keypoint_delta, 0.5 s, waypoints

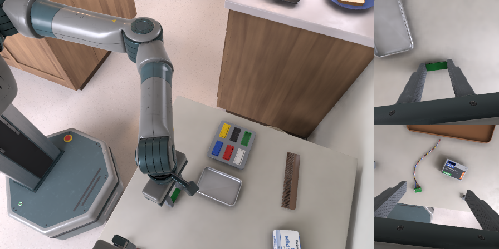R -155 632 -14, 0 100 0, -40 0 -92, 128. L -48 772 206, 9 99 -5, -48 0 -88, 45. Camera 791, -1 87 49, 100 1 0

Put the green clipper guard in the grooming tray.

R500500500500500500500500500 L567468552506499508494499493
